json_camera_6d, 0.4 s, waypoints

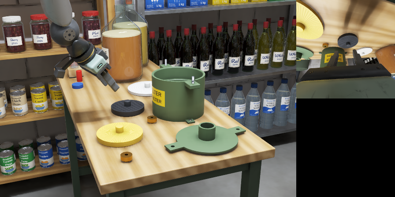R -116 -44 1113, 47 60 65, -60 -33 73, 46. Camera 462, -2 -94 -35
{"arm": {"position": [-0.116, -0.044, 1.113], "rotation": [-0.655, 0.728, -0.205, -0.595, -0.329, 0.733], "gripper": 0.046}}

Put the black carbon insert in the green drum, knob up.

{"arm": {"position": [-0.112, -0.035, 1.138], "rotation": [-0.566, 0.780, -0.265, -0.668, -0.247, 0.702], "gripper": 0.046}}
